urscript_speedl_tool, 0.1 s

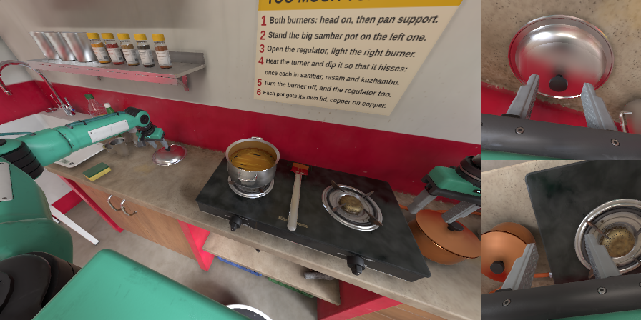R 469 353 218, 0 100 -1, -94 0 35, 58. L -420 486 691, 4 94 34, -100 0 9, 52. Base. Head 20 40. Camera 1367, 0 65 76, 100 0 0

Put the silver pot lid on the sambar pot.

speedl(in_tool([0.000, 0.000, 0.000, 0.00, 0.00, 0.00]), a=5) # right
rq_move(120) # right
speedl(in_tool([-0.091, -0.001, 0.130, 0.00, 0.00, 0.00]), a=5) # left
rq_move(142) # left
set_base([0.000, 0.000, 0.00])
set_head([0.00, 0.00])
